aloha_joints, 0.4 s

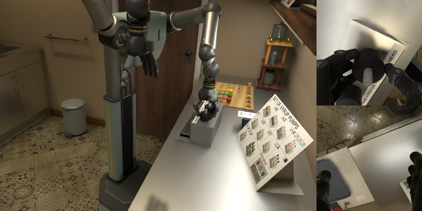R joints -10 140 6 94 -76 48 18, 449 -500 1320, 0 0 -100, 0 100 0, 126, tips 0 -75 145, 23 74 147, 0 74 147, -23 74 147. L joints 112 -8 -131 84 -47 26 -143, 524 -59 1019, -1 0 -100, -84 -54 1, 50, tips 0 33 145, 23 -25 146, 0 -35 147, -23 -26 146. Torso joints 856. Base. Camera 974 -1141 1626, -51 74 -44, 82 58 3
[1.960, -0.144, -2.286, 1.474, -0.823, 0.454, -2.491, 0.40, 0.000, 0.033, 0.145, 0.023, -0.025, 0.146, 0.000, -0.035, 0.147, -0.023, -0.026, 0.146, -0.169, 2.441, 0.101, 1.646, -1.326, 0.838, 0.311, 1.00, 0.000, -0.075, 0.145, 0.023, 0.074, 0.147, 0.000, 0.074, 0.147, -0.023, 0.074, 0.147, 0.856, 0.000, 0.000, 0.000]

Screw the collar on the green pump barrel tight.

[1.907, -0.110, -2.207, 1.451, -0.928, 0.412, -2.131, 0.53, 0.000, 0.044, 0.144, 0.023, -0.041, 0.146, 0.000, -0.042, 0.146, -0.023, -0.039, 0.146, -0.171, 2.441, 0.100, 1.645, -1.326, 0.838, 0.310, 1.00, 0.000, -0.075, 0.145, 0.023, 0.074, 0.147, 0.000, 0.074, 0.147, -0.023, 0.074, 0.147, 0.856, 0.000, 0.000, 0.000]
